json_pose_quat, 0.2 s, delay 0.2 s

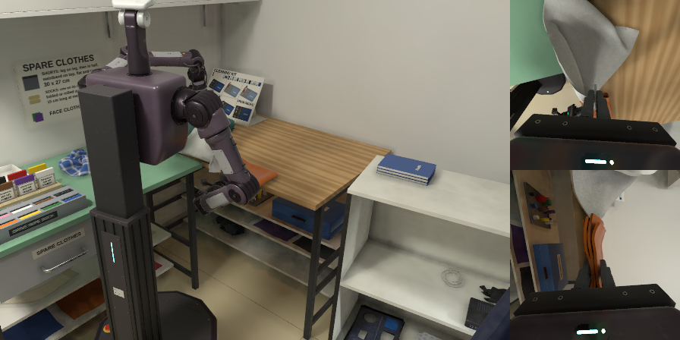R 489 -129 808, 100 0 -4, 4 0 100, 18. L 625 101 1006, -2 -26 -97, 85 -51 12, 4. Base. Camera -1026 -919 1661, 82 38 -43, 43 -90 2
{"right": {"position": [0.489, -0.129, 0.808], "rotation": [0.492, 0.509, 0.509, 0.490], "gripper": 0.018}, "left": {"position": [0.625, 0.101, 1.006], "rotation": [0.111, 0.866, 0.482, -0.070], "gripper": 0.004}, "base": [0.000, 0.000, 0.000]}

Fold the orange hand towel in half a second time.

{"right": {"position": [0.488, -0.129, 0.808], "rotation": [0.491, 0.510, 0.509, 0.490], "gripper": 0.009}, "left": {"rotation": [0.111, 0.866, 0.483, -0.070], "gripper": 0.002}}
